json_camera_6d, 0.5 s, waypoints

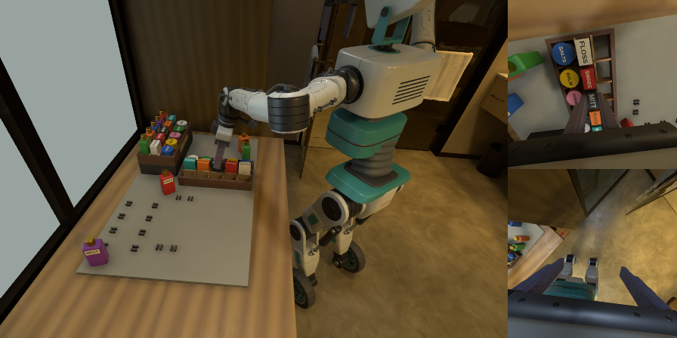R 336 -555 1120, -6 79 61, 83 -29 47, 128. L -130 -23 972, -26 75 60, -5 61 -79, 24. Base. Camera 664, 6 -79 -61
{"right": {"position": [0.336, -0.555, 1.120], "rotation": [-0.548, -0.537, 0.641, 0.834, -0.293, 0.468], "gripper": 0.128}, "left": {"position": [-0.130, -0.023, 0.972], "rotation": [0.964, 0.235, 0.125, -0.048, 0.614, -0.788], "gripper": 0.024}, "base": [0.000, 0.000, 0.000]}

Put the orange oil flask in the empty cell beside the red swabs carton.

{"right": {"position": [0.336, -0.555, 1.120], "rotation": [-0.548, -0.537, 0.641, 0.834, -0.293, 0.468], "gripper": 0.128}, "left": {"position": [-0.128, -0.034, 0.964], "rotation": [0.964, 0.235, 0.125, -0.048, 0.613, -0.789], "gripper": 0.039}, "base": [0.000, 0.000, 0.000]}
